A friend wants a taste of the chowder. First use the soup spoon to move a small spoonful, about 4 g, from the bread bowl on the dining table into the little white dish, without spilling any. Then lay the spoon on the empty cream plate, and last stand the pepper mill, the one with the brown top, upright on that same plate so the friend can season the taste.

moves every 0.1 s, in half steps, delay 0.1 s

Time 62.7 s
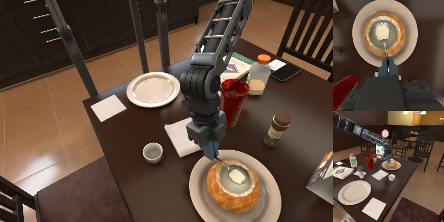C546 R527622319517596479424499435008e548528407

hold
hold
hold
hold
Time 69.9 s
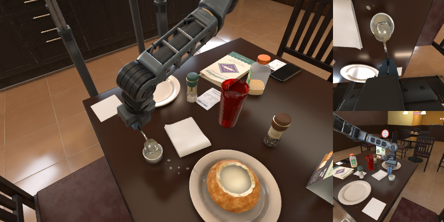C546 R470619347481595523424501435008e538541399

R494516507471500477500e504490498
R494516507471500475500e498496496
R496514506471500475500e495500493
R495512504471500477500e492504490
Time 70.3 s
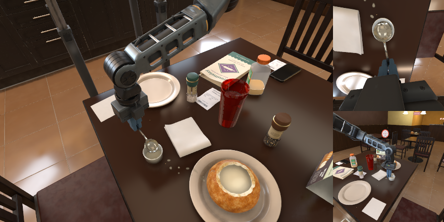C546 R469623348498600503424500435008e539539399

R496506502471500477500e489506489
R498490501474500478500
R498478501476500479500
R500476500483500485500
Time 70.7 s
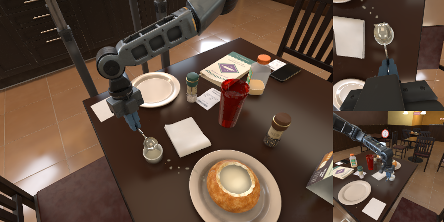C546 R469623349514598483424500435008e537540397

R498480501488500492500
R498486501494500496500
hold
hold
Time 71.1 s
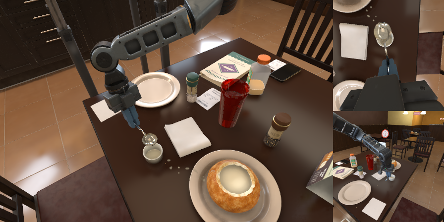C546 R469620348520595476423500436008e537539396

R501498502
hold
hold
hold
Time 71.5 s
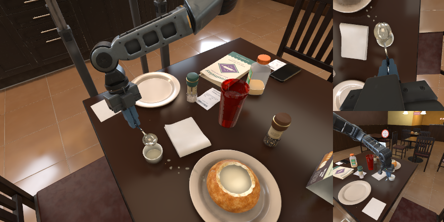C546 R469621349520595476423500436008e536539396

hold
hold
hold
hold
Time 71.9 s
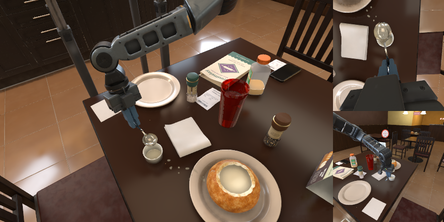C546 R469621349520595476423500436008e537539396

hold
hold
hold
hold
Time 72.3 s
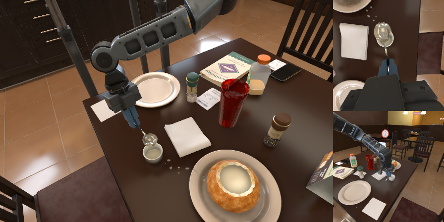C546 R469621349520595476423500436008e537539396

hold
hold
hold
hold
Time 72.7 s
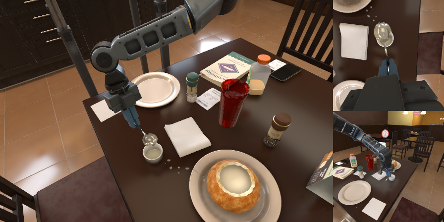C546 R469621349520595476423500436008e537539396

hold
hold
hold
Re498526516
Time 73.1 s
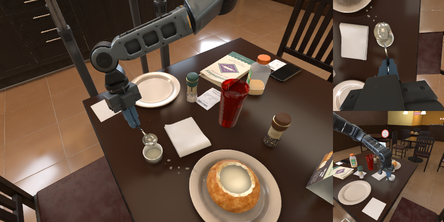C546 R469621349520595476423500436008e537539396

Re497554536
R498496501499498498500e492574549
Re486576551
Re482574551
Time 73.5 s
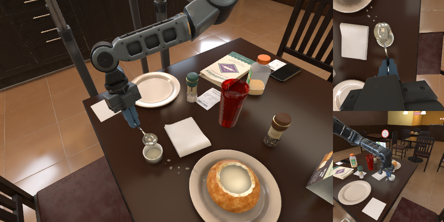C546 R469620348520595477424500435008e536548402

Re480570551
Re473568550
Re468568550
Re463566547
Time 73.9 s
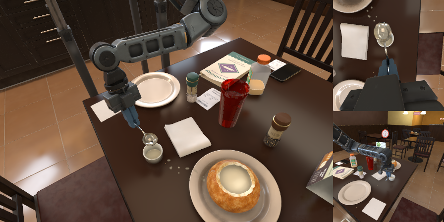C546 R469621349520595477424500435008e531563412

R500496500e460562544
Re455560544
Re453556543
Re453550539
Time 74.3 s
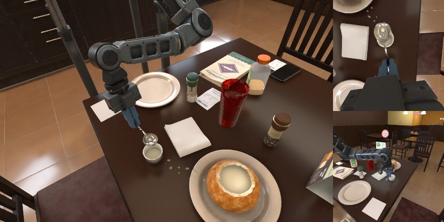C546 R469621348520595477424500435008e523576422

R499498503499504498500
R499498503499508498500
R498498501500516500500
R496500502500524500500
